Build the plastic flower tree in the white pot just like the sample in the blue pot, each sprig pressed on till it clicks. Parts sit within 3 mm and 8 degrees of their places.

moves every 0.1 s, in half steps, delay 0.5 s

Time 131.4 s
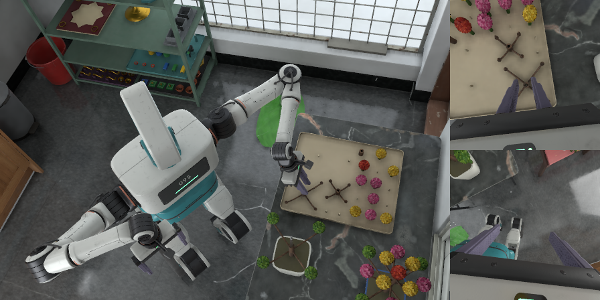C558 R404839354500600500423500436128e332786336 L522902435533594489469500405032e513831516

L500538500
L500540500
L500534500
L500526500
L500514500
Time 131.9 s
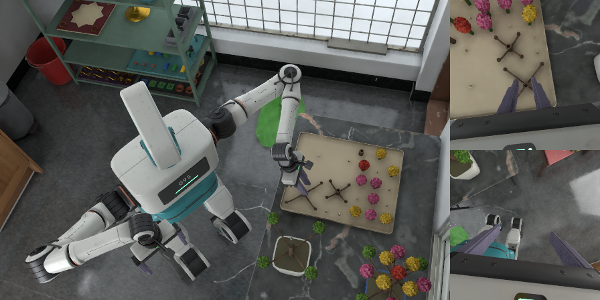C558 R404839354500600500423500436128e332786336 L523904435533594490469500405032e513831515

L500504500
hold
L498500499500500500468
hold
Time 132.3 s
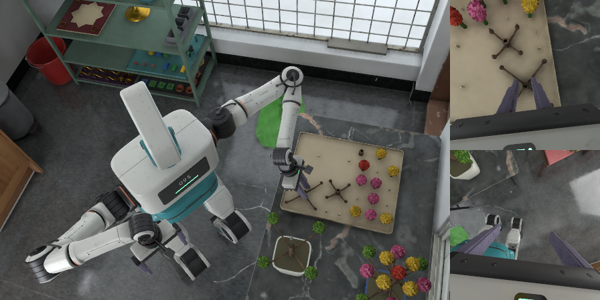C558 R404839354500600500423500436128e332786336 L523912435533594490469500405032e514831514

hold
hold
hold
hold
L500474500
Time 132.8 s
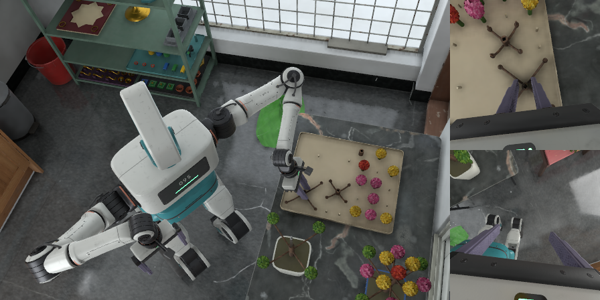C558 R404839354500600500423500436128e332786336 L522913435533594490469500405032e515831513

L501446498
L498422490500506500500
L495408482500512500500
L492402469500518500500
L490400460502522501500e518468468
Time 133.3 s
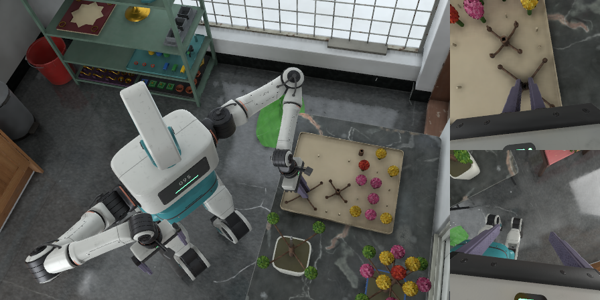C558 R404839354500600500423500436128e332786336 L522913435533594490469500405018e514831514

L487402451503524500500e524458454
L485408444501526498500e523454449
L483412437500528500500e520454443
L481412433500528500500e517448444
